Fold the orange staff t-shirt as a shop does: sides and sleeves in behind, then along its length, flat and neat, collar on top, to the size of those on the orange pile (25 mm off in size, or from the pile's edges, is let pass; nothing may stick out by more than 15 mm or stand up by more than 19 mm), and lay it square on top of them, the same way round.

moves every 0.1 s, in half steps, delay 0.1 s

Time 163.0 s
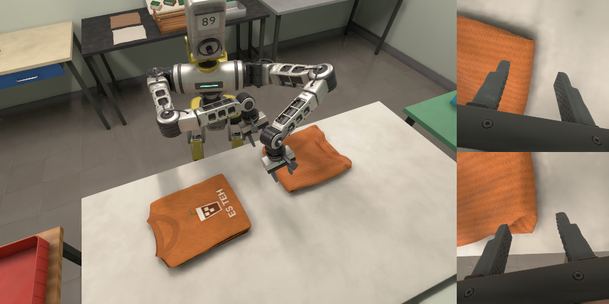C551 R526706423529595489410524464053e442654406 L544706378528596493409524465053e577633432

R519530506496500508500 L520532508499500509500
R518528504496502508500 L518530509499498509500e531534521
R518526504496500508500 L517526507499498509500
R515522506498500505500e524530513 L515522506500500506500e512512511
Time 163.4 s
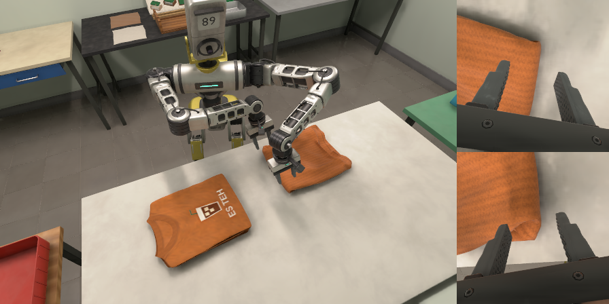C551 R530712424523596485408517464053e450656410 L548712380521597493408517464053e583639436

R510516505499500503500e517548511 L510516505499500504500e513512513
R504510501499500503500e509534507 L505508502e510510509
R502504499
hold
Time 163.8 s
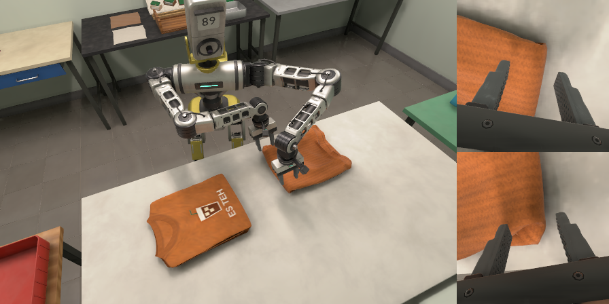C551 R532715425520597484408514464053e452662411 L550715380518598492408514464053e584641438

hold
R504502499499500498500e501514502 L502504499
R506508498e499532504 L504510499
R505512496e500540506 L504514501
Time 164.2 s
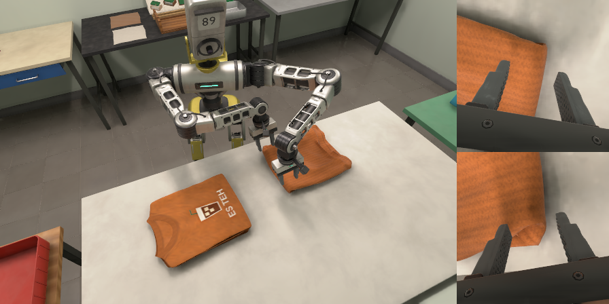C551 R532716425521596484408514464053e452665412 L550716380518598492408514464053e584641437

R504514494499502498500e500538506 L504516501
R507516495e496534506 L506516498
R507518495499500496500e498526505 L506518498501500497500
R508520499 L504522501
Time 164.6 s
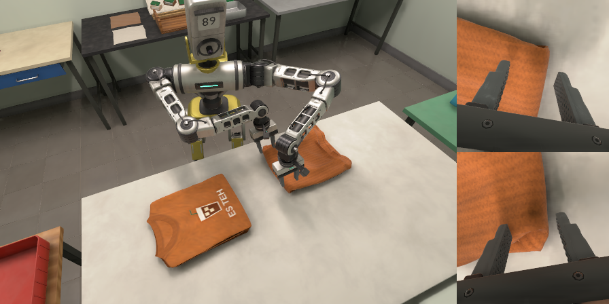C551 R534719424522596484408515464053e452673413 L551719380519598492408515464053e584642437

R506522500501500497500 L503522501
R504522501 L503522501
R502522499499500498500 L502522499
R501522502 L500522500
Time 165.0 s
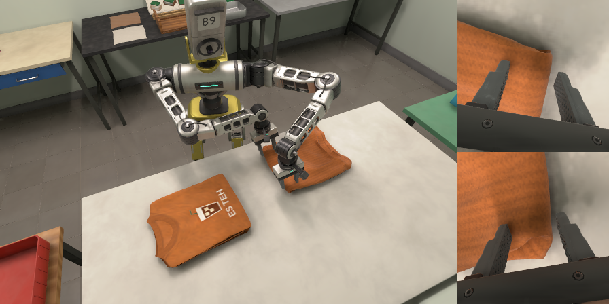C551 R535723424524596484408517464053e452675413 L552724380520598493408516464053e584644436

R501522502 L501518502
R502518499 L501516502
R500514500 L500514500
R500508500
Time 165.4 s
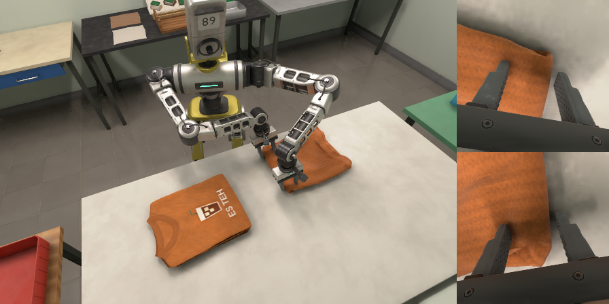C551 R535728424524596483408517464053e452677414 L552728380520598493408516464053e584646435

R500504500 L500502500
hold
hold
hold
R500502500500500500497 L502502499500500500497
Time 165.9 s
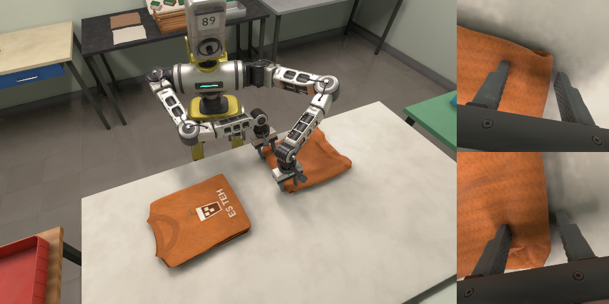C551 R535729424525595484408517464053e452677414 L552729380520598493408516464053e584646435

hold
R500502500500500500497 L500502500500500500497
hold
R500500500501500502497 L500500500500500500497
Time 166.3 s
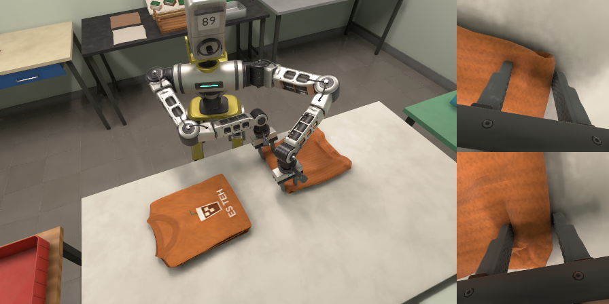C551 R535729424525595484408518464047e452677414 L552729380520598493408516464047e584646435

hold
R500500500500500500497 L500500500500500500497
hold
R499500498500500500497 L500498500500500500497
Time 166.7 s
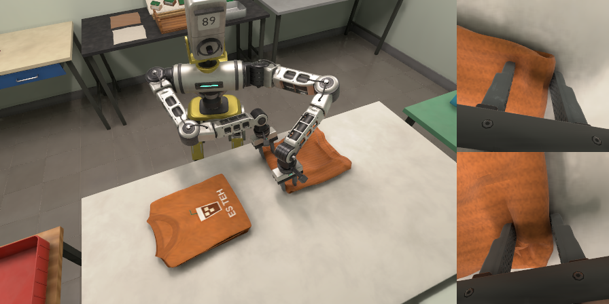C551 R535729424525596484408518464042e452677414 L552729380520598493408516464042e584646435

hold
R500500500500500500497 L500500500500500500497
hold
R500502500500500500497 L499500498500500500497
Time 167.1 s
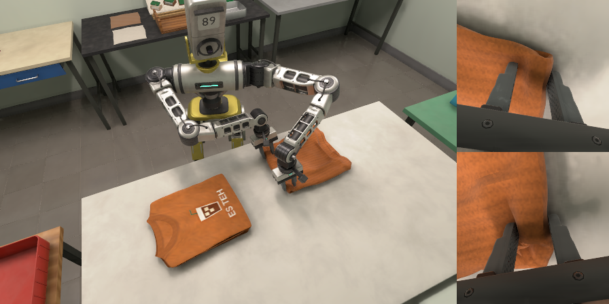C551 R535729424525596484408518464036e452677414 L552729380520598493408516464036e584646435

hold
R499500498499500503497 L500500500500500500497
hold
R500500500500500500497 L500502500500500500497
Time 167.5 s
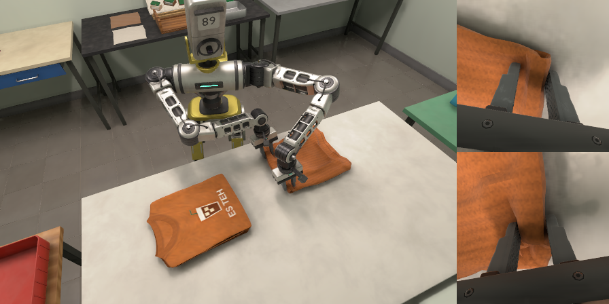C551 R535729424524596483408517464031e452677414 L552729380520598493408516464031e584646435

hold
R500502500500500500497 L500500500500500500497
L500500500
R500502500500500500497 L500500500501500502497
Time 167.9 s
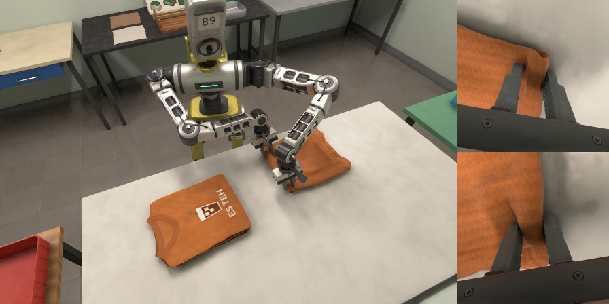C551 R535729424524596484408517464026e452677414 L552729380520598493408516464025e584646435

hold
R500502500500500500497 L500502500500500500497
hold
R500502500500500500497 L500502500500500500497
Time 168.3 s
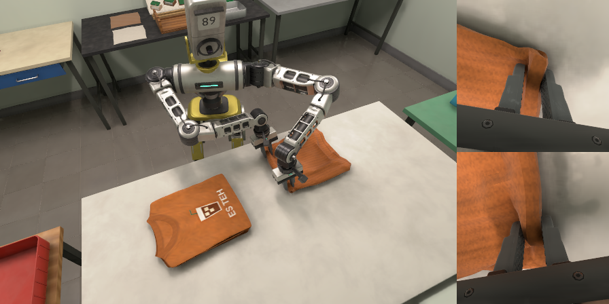C551 R535729424525596484408517464021e452677414 L552729380520598493408516464020e584646435

hold
R500502500500500500497 L502502499500500500497
hold
R500502500500500500497 L500502500500500500497
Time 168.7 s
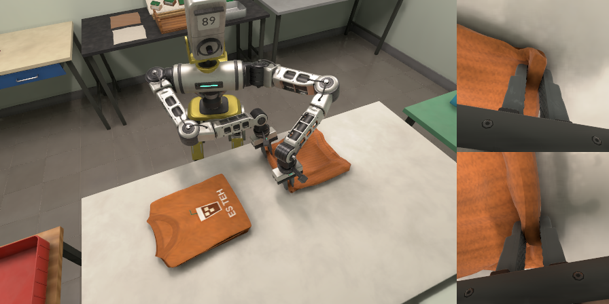C551 R535729424525595483408518464017e452677414 L552729380520598493408516464016e584646435

hold
R500502500501500502497 L500500500500500500497
hold
hold
